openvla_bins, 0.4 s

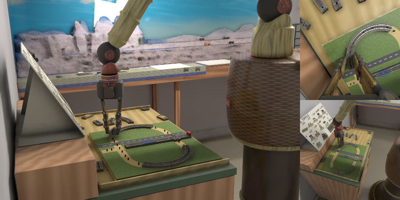R -139 105 1241, 2 97 25, 100 -2 -4, 26. Base. Camera 468, -3 -97 -25

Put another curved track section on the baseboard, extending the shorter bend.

128 134 130 126 126 127 31 128 128 128
